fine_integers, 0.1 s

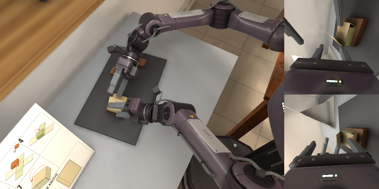R 665 -141 125, 34 84 -42, -16 -39 -91, 110. L 661 -82 94, 88 -23 -42, -41 10 -91, 55. Base. Camera 574 264 835, -1 -49 -87, -100 -4 3
66454,-14062,12496,-19775,3866,-2511,10976,66145,-8197,9449,-13538,17385,-11156,5488,0,0,0

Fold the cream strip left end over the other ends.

66504,-14026,12416,-19774,3867,-2516,11000,66002,-8669,9452,-13543,17405,-11137,5500,12,12,1
